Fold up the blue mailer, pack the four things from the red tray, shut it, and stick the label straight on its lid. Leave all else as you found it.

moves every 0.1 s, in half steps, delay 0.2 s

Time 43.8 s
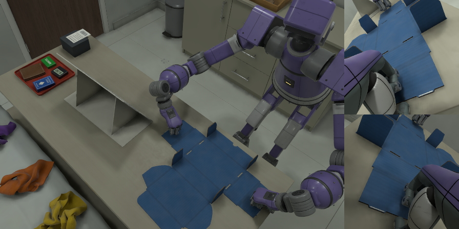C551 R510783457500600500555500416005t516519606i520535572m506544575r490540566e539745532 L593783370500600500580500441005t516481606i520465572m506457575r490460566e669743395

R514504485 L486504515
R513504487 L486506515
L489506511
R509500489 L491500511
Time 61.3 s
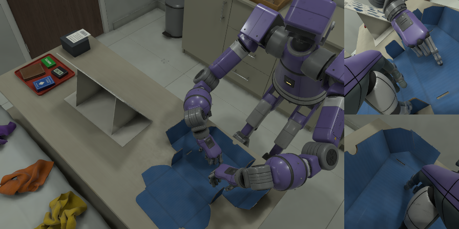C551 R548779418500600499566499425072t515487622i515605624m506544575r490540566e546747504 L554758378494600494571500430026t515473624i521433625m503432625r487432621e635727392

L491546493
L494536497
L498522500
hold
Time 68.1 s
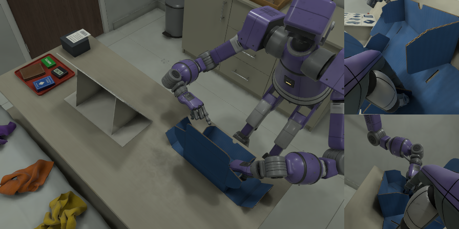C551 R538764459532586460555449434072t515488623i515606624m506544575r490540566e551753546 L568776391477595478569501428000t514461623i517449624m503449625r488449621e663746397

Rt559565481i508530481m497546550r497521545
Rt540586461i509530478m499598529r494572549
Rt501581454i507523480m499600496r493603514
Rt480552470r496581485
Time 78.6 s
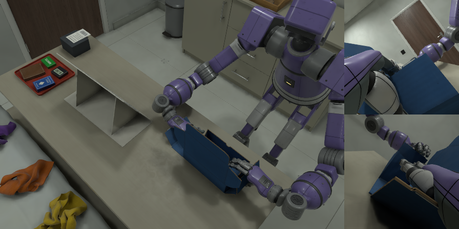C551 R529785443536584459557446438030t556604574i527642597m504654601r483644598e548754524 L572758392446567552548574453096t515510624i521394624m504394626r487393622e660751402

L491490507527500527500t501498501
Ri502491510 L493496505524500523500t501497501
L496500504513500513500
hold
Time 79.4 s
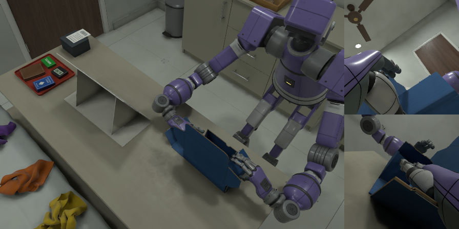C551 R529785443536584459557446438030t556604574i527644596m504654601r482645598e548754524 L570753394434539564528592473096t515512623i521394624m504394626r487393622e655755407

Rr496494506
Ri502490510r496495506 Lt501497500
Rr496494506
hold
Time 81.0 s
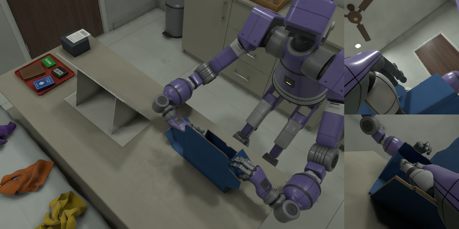C551 R528785443536584459557446438030t556604574i527643597m504654601r482644598e548754524 L570753394434539564528592473075t515511623i523424629m502418629r485424624e655755407

Rr498494507 Li499509499m500510500r502509499
Li499510498m500510498r501509499
Li499509498m500510498r501509499
Ri502492508r497494507 Li499507499m501510498r501507499
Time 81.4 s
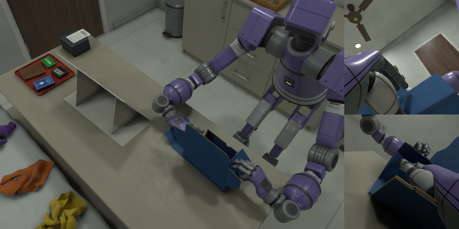C551 R528785443536584459557446438030t556604574i527643597m504654601r483645598e548754524 L570753394434539564528592473062t515511623i522437627m503430629r487437623e655755407

L498502500m501509498
Rr496494506 Lm501508498r500502499
Rr496493508
Rr496493507 L496502500498500498500
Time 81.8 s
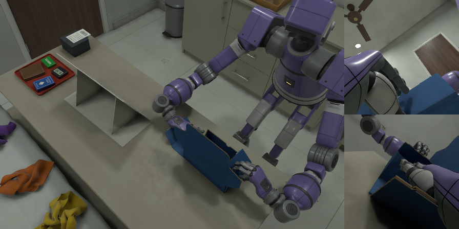C551 R529785443536584459557446439030t556604574i527643597m504654601r483646596e548754524 L570754394434539564528592473052t515510623i521446626m504442626r488445622e655755407

Rr496494506 L494502501495500493500
Rr495492508 L491502505489500487500
Ri503493508 L489504509482500482500
L485508510478500477500
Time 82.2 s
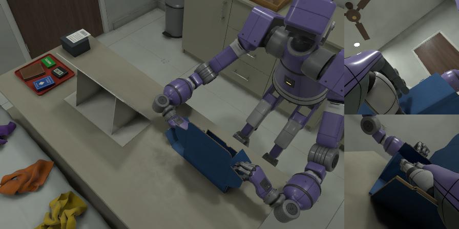C551 R529785443536584459558446439030t556604574i526643597m504654601r485645598e548754524 L570754395436545562532589469049t515510623i521446626m504446625r487445621e655755407

Rr493494505 L485510512475500475500
Ri504493507r492494505 L485512512475500473500t501498500
Ri504492508r492494504 L485514512475500473500e508480479
Rr491494504 L485518512475500473500m499500500e506478479
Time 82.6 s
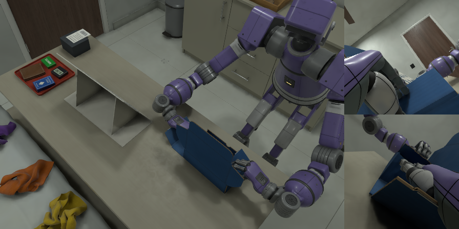C551 R529784443535584459558446439030t556604574i526644597m504654601r485644599e548754524 L568756397444563554545577456048t515509623i521446626m504446625r487445621e658752403

Rr491495503 L485520512473500473500m499500501
Ri505493507r490496502 L485520510475500475500m499499501
Rr490497501 L485522510475500475500m500499502
Rr490498500 L487526511475500473500m500498501
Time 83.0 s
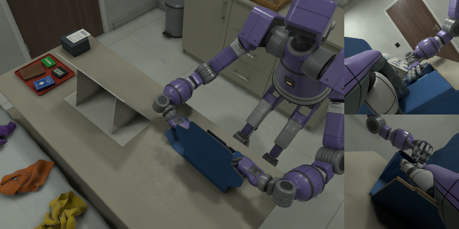C551 R529785443535584459558446439030t556604574i526643597m504654601r484644599e548754524 L566760399459582540559557443047t516508623i521446626m503446625r487445621e658747399

Rr490498499 L487526511475500473500
Rr491498500 L487526509473500473500
Rr492499498 L489526509473500473500
Ri505493508r493499499 L491520505480500480500
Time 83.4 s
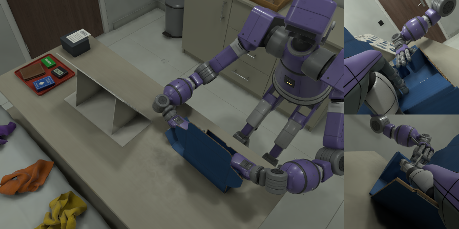C551 R529785443535584459558446439030t556604574i526644597m504654601r481647595e548754524 L564766400480596520569529433049t516509623i521446626m503444626r487445621e654743396

Rr493498499 L494510501491500491500
Rr494499499
Ri505492509r496498499 L498504500
Rr498498500
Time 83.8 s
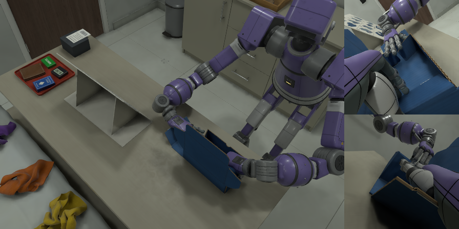C551 R528785443536584459557446438031t556604574i528646594m504654601r476649590e548754524 L563768401489599511571515431049t517509623i521446626m503444626r487445621e652742395

Ri503491510r499497503 Lt498492502i500503499m501503499r500501500
Ri502490511r502497504 Lt499479503i500509496m501506497r500507500
Rr501496505 L500504498t500466502i499515494m501509496
Ri501489511r503496506 L502506496500500500500t501460500i499516493m501510495
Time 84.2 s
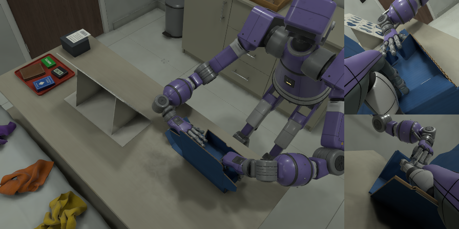C551 R528785443536584460556446437032t556604574i529646593m504654601r474649589e548753523 L563769401489599511571515431048t516509623i521447625m504445626r487446621e652742395

Ri500489511r502496507 L505506494500500498500i499513494r501505498
Ri500489511r502496507 L505508492498500498500t501467499r502507497
Ri500489510r503495507 L505512492498500496500t502469499i502512494m500509496
Ri500489510r504495508 L507512491496500496500
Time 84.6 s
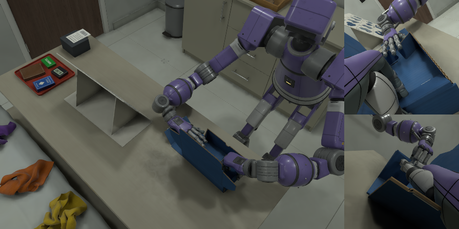C551 R528785443536584460556446437030t556604574i528643597m504654601r478648591e548753524 L564769400489599510571515431035t516500625i517452624m505447625r487450622e652741395

Ri501491509r504495508 L509514489497498494500r501507496
Ri501492508r504494508 L513518487495498491500t501475499i496511494m500508495r501506497
Ri501493508r503494508 L516520486493500491500t499479500i495508496m499505497r500504498
Rr502493509 L516524484493500489500t499487500i496506497m499504497r501504498
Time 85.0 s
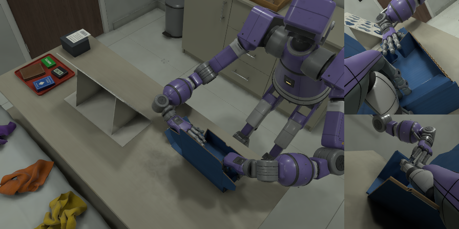C551 R528785443536584459556446438029t556604574i526641599m504654601r482649592e548753524 L565768399491599508571512430034t517497625i524450625m505447625r487450622e652741394

Ri502493507 L516526482491498487500t499495500i499505498m500504498r501504498
Rr501492510 L517530478491496487500t499500500i500504499m500504499
Rr501491511 L519532478492496485500r501505498
Rr498490512 L514530483493498487500r501504498
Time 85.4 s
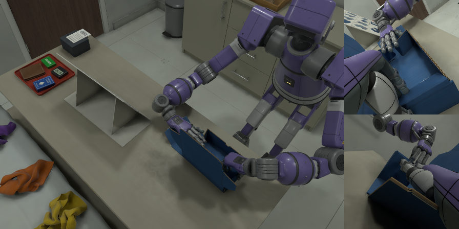C551 R528785443536584459556446438029t556604574i525642599m504654601r485649592e548753524 L566769398494600504571507430035t516496625i521448625m504444625r487448623e652739394

Ri504494506r498489513 L514532483
Ri505494506r497488513
Ri505495505 Lr501504498
Ri505495505r496488513
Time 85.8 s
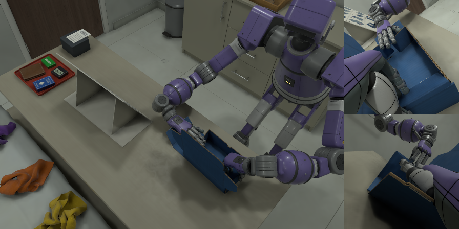C551 R528785443536584459557445438029t556604574i525641599m504654601r485648593e548754524 L566769398497600501571503429036t515496625i521447626m504443626r487447623e651739393

Ri505496505r496487513
Ri505496504r496487513 Lr500503498
Ri505495505r496487514
Ri505495505r496487513
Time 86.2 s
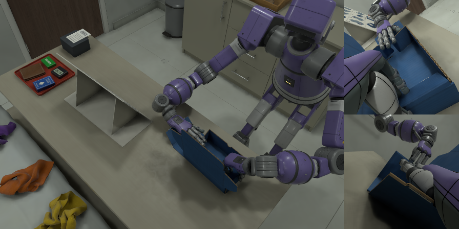C551 R528784443536584458557445439030t556604574i526643597m504654601r484646596e548754524 L566769398497600501571503429036t515496625i521447626m504443626r487447623e651739393

Lr501502499
Rr496487513
Rr496487513
Ri503495505 L510526487500498496500
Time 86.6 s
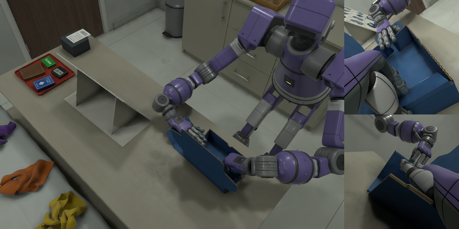C551 R528784443535584458557445439030t556604574i528643597m504654601r483645597e548754524 L567769398497600501571503430036t515496625i521447626m504442626r487447622e651739393

L503514494508500503500
Rr496487513 L498504498517500510500
L500496496524500519500
R504524504514502500500 L505488492526500523500t500498500i499503498
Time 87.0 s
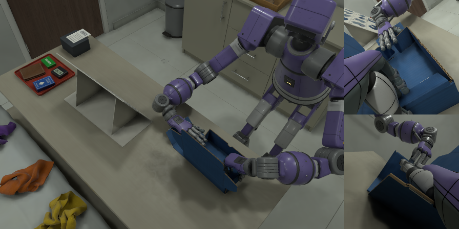C551 R529784443535584458557445439030t556604574i528643597m504654601r483646596e548754524 L566768398493600507570510430035t515497625i521448625m503444626r488448621e652740394

R505522507519502494500i502495505 L507486493523500525500t501495500i499503499
R507522509521500488500r493487511 L503488492520498520500t501493500
R507520511522500486500 Lt501492501
R507520511523502489500 L498498498504500502500t501491500i500504499m500504499
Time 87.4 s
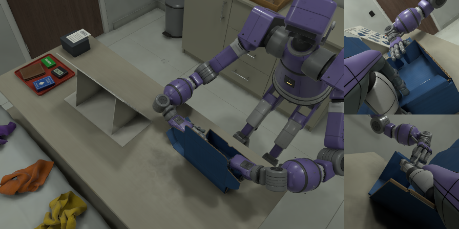C551 R530784444539584462555446437030t556604574i527644596m504654601r485644599e548754524 L567765397476595523567533433034t514498625i520449625m504448625r488449621e657744396

R507520509523502489500i503494507r491491508 Li500505499
R507520509521502490500
Rr490492507 Lt501489500i500507498m501505499
Ri502493508r489492507 L496502500t501485499m501506499
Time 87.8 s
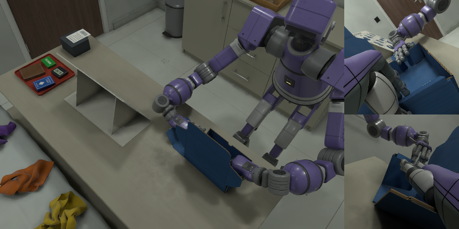C551 R532784446546583469551447433031t556604574i527645594m504654601r485642600e547753524 L567765397475594524567535434030t515496625i521451625m504450625r488449621e657744396

Ri502492509 Lt501485499i500505498
Rr488493507 Lt501486499
Ri502491510r488493507
Rr488492507
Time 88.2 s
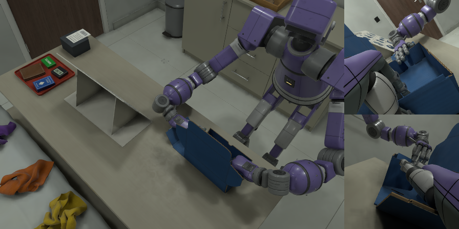C551 R532784446546583470551447433031t556604574i527645594m504654601r484643599e547753524 L567765397475594524567534434023t515492624i521454624m504453625r488449621e657744396

Ri502490510r488492507 Lt501487499m500503498
Ri502490511 Lt501486499i499503499m500504498
Rr489492507 Lt501484499i499504498
L496502502t501484499i499505498m500504498r500501500
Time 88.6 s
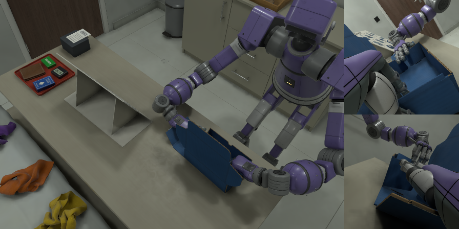C551 R532784446546583469551447433030t556604574i527644596m504654601r483645598e547753524 L567765397475594524567534434022t515491624i521454624m504454625r488449621e657744396

Ri502490511r489492507 Lt501483499
Li500503499
Ri502490510
Ri502491510 Lt501482498i499504499m501504498r500501500
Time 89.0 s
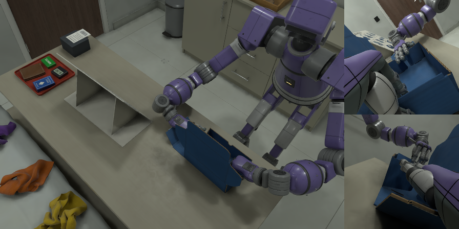C551 R532784446546583469551447433031t556604574i527645595m504654601r481644598e547753524 L567765397476594524567534434018t515488624i521456623m504455624r488449621e657744396

Ri502490510r491492506 L494508503495500493500t501477497i499506497m501505497r500502499
Ri502489511 L491516505487500487500t501476496m501506497
Ri502489511r492493506 L493520505484500484500i499508496m501506496
Ri502489511r493494505 L496520504482500482500t501477496m501507496
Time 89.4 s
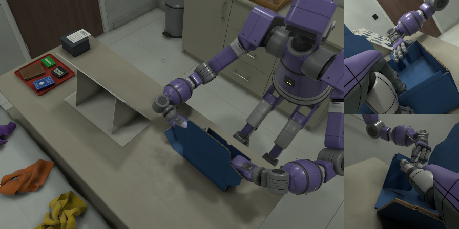C551 R532784446546583470551447432030t556604574i526644596m504654601r480643599e547753524 L567767397480596520568528432015t515485624i521456623m504455624r488451620e656743395

Rr494494505 L498516500484500484500t501476495i498508496
Rr495494506 L500518498487500487500t501475495m500507496
L503520494489500489500t502475494i499509496m499508495r500501500
Rr496495506 L505522492491500489500
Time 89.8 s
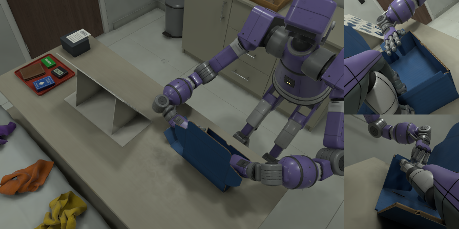C551 R532784446546583470551447432030t556604574i526643597m504654601r479643598e547753524 L567769397490599509570513430011t515483624i519457623m507456623r488451620e654741394

Ri503490510 L507522491491500489500t502476494i500511494
Rr497494506 L507522491491498489500
Rr497494506 L507522491493498491500t502478495i499512494m501509495r500501500
Rr497494506
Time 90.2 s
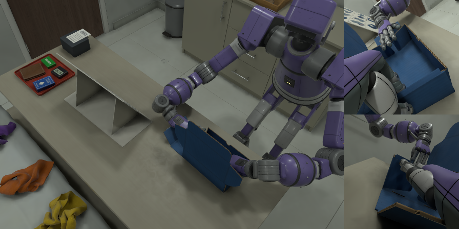C551 R532784446546583470550447432030t556604574i527643597m504654601r481645598e547753524 L568770397498600501571502430004t515476623i520457623m504457623r488452620e653739393

Rr497494506
Li499513493m501510493r500502499
Rr497494506
hold
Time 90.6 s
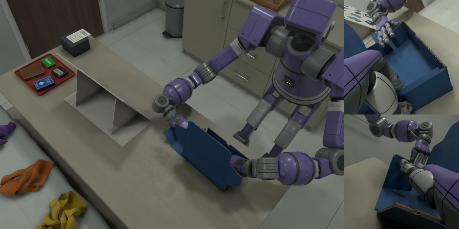C551 R532784446547583470550447432030t556604574i527643597m504654601r482644598e547753524 L568770396499600500571501430003t515475623i520457623m505457623r488454620e652739393

hold
R502502502
R502476502508500501500r497495505 Li499512494m501509494
R494456501499500508500
